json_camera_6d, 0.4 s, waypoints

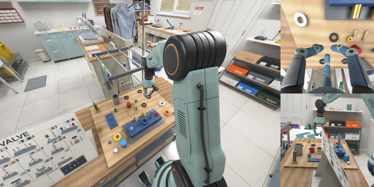R 57 4 726, 0 72 69, -100 4 -3, 24, tips 0 -20 146, 17 10 146, -17 10 147. Base. Camera 634, 0 -72 -69
{"arm": {"position": [0.057, 0.004, 0.726], "rotation": [0.051, 0.688, -0.724, -0.999, 0.038, -0.034], "gripper": 0.024, "thumb": [0.000, -0.020, 0.146], "index": [0.017, 0.010, 0.146], "middle": [-0.017, 0.010, 0.147]}, "base": [0.000, 0.000, 0.000]}

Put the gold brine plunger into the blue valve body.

{"arm": {"position": [0.117, -0.060, 0.858], "rotation": [0.050, 0.689, -0.723, -0.999, 0.038, -0.033], "gripper": 0.023, "thumb": [0.000, -0.020, 0.146], "index": [0.016, 0.010, 0.146], "middle": [-0.017, 0.010, 0.147]}, "base": [0.000, 0.000, 0.000]}
